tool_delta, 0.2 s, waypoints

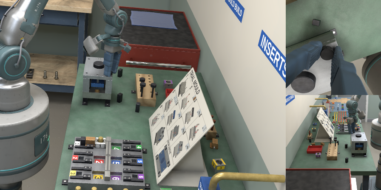R -65 813 1650, -5 100 -7, -55 -9 -83, 23. Base. Camera 967, 5 48 88, 99 -11 0

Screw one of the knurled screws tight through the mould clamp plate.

R494498499501495558477
